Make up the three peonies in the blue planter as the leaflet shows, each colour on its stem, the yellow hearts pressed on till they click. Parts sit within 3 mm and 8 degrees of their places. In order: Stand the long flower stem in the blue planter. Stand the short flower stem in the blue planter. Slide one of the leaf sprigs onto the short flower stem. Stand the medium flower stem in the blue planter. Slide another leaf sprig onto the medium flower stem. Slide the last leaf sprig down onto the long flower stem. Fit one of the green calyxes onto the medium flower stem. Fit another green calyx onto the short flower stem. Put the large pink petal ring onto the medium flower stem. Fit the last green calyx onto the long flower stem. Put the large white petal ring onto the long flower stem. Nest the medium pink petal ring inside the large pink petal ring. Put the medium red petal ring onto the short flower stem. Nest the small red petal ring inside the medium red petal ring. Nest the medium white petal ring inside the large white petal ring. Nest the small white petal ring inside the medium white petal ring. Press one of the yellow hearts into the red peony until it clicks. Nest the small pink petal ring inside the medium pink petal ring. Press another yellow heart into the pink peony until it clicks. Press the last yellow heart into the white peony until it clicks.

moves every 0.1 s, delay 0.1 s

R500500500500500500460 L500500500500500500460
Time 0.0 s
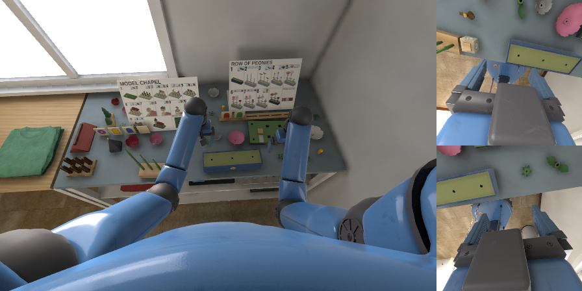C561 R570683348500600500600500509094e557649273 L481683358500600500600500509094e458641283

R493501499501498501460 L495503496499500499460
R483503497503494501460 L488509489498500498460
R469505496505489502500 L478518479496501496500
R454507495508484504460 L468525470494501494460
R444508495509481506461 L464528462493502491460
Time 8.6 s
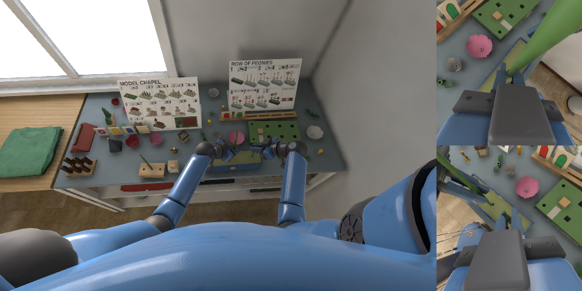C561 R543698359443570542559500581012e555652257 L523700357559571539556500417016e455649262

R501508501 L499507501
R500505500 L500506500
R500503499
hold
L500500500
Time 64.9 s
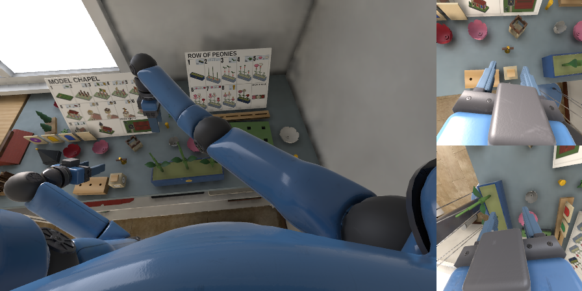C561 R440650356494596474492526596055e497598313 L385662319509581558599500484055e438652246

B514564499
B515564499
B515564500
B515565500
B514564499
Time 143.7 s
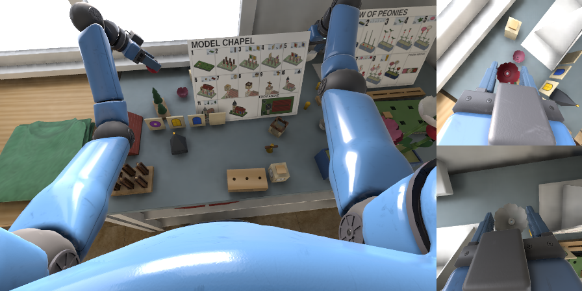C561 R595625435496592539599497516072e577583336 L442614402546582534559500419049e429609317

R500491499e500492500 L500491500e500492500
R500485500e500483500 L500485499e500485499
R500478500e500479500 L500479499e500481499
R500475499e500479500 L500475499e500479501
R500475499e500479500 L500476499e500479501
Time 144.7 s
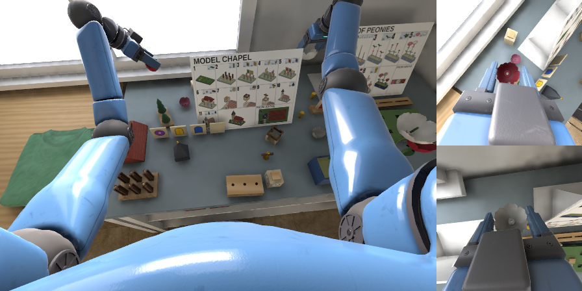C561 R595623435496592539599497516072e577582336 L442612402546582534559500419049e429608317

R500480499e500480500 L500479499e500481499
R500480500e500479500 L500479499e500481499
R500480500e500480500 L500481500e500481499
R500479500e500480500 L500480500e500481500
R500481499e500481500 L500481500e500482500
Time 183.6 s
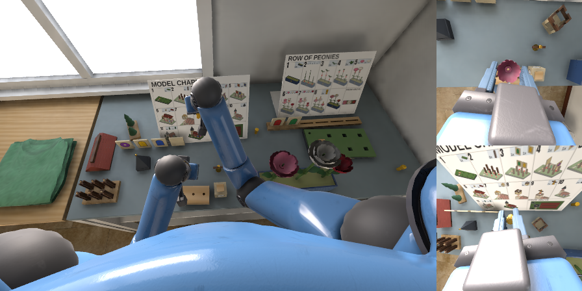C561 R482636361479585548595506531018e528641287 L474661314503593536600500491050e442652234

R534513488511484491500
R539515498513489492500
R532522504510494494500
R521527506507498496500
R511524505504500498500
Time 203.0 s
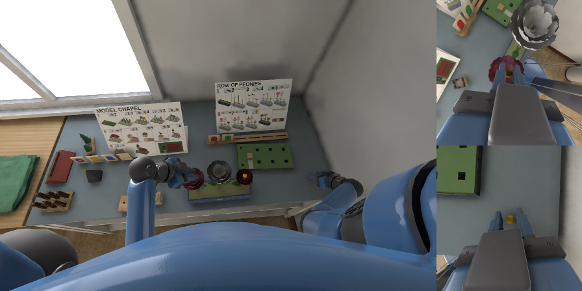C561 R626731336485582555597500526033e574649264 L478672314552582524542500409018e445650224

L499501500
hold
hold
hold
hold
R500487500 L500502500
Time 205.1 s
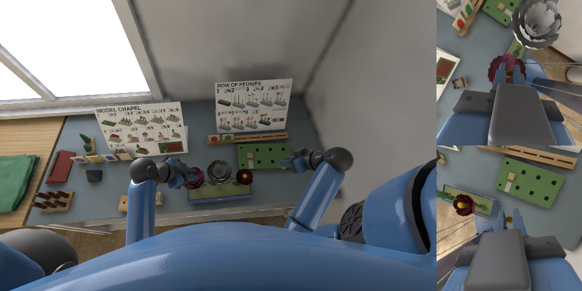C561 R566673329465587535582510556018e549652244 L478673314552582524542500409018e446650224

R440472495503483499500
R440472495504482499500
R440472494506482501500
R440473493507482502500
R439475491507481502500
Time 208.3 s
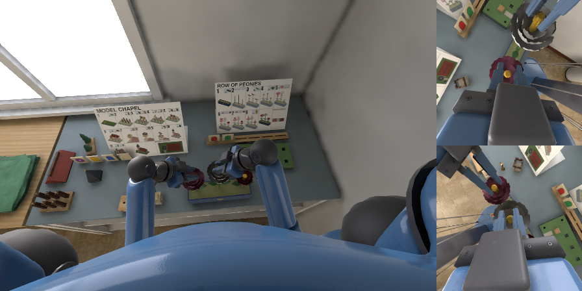C561 R499660316445582515526500597018e556652243 L478669314552582524542500409026e446651225

hold
hold
R500503500 L500500500
R500506500
R500507500
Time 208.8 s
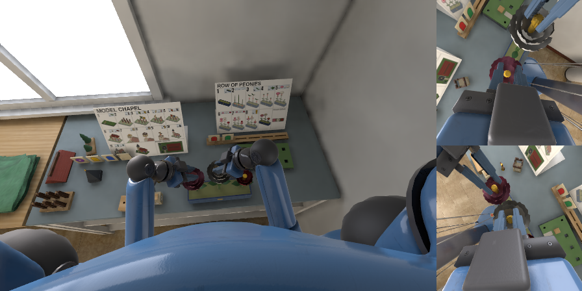C561 R499660316445582515526500597018e557652243 L478669314552582524542500409026e446651226

R500509499
R500511499
R500512500
hold
hold
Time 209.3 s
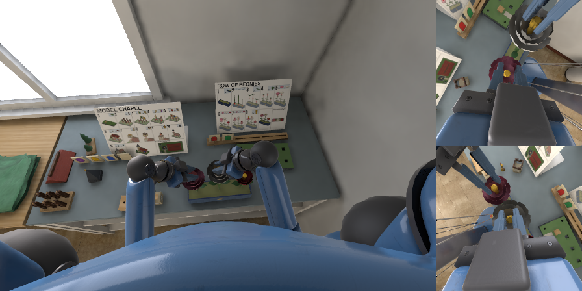C561 R499661317443581516526499597018e557652242 L478669314552582524542501409026e446651226

R501507501
R501502500
R500498500
R499495500
R500494500
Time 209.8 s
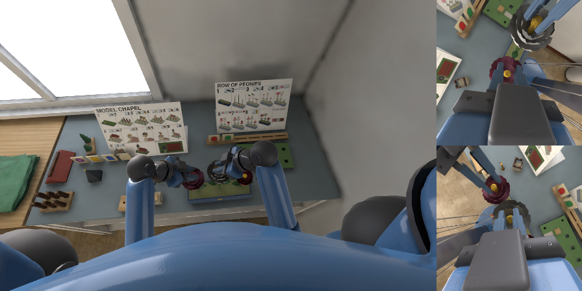C561 R499661316444582515526500597018e557652242 L478669314552582524542500409026e446651225

hold
hold
hold
R500501500 L500499500500499500534
R500504500 L496495499500499501500
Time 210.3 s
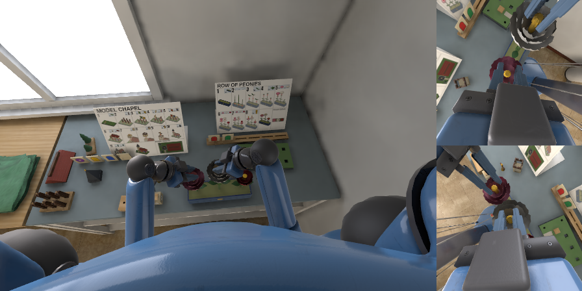C561 R499659316444582515526500597018e556652243 L478669314552582524542500409026e446651226

R500506500500500500510 L490489496
R500504499500500500508 L484482493
L482479491
L485483492
L490490495
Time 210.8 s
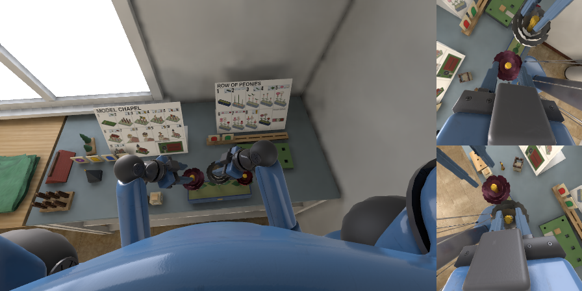C561 R499661316444582515526500597028e557652242 L471662311551582525542501409052e447651226

L495495498499501499500
hold
L500500500500500500500
R500498500
R500490500
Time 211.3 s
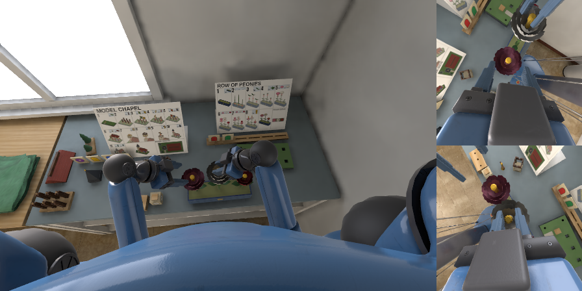C561 R499661316444582515526500597026e557652242 L469659310552582524542500409060e448651227

R500482500500500500534
R496481502
R492483503
R489486503
R489489503
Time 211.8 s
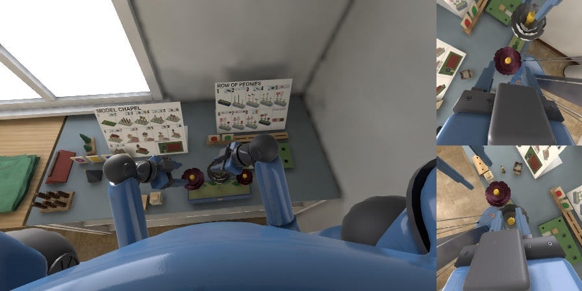C561 R497653317444582515526500597035e555652248 L469659310552582524542500409060e448651227

R493493501
hold
hold
R500500500
hold
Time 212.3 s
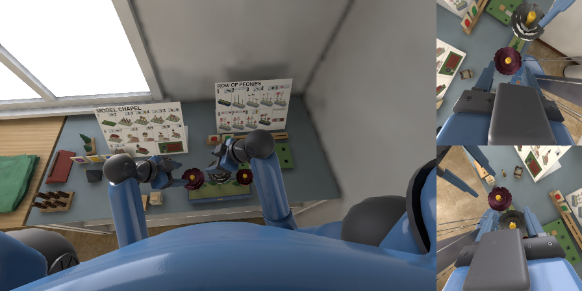C561 R494650318444582515526500597060e553652252 L469659310552582524542500409060e448651227

hold
hold
hold
hold
hold
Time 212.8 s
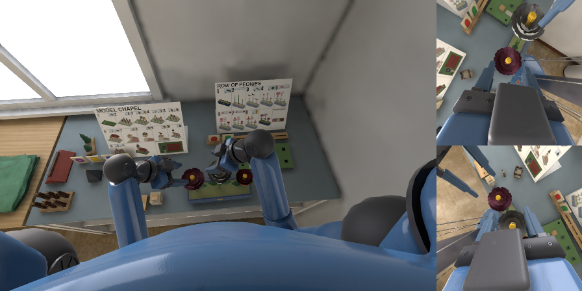C561 R494650318444582515526500597060e553652252 L469659310552582524542500409060e448651227

hold
hold
hold
hold
hold
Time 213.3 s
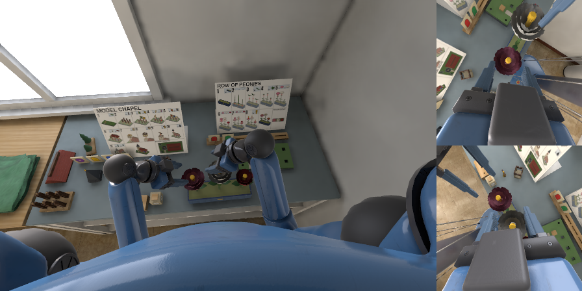C561 R494650318444582515526500597060e553652252 L469659310552582524542500409060e448651227

done
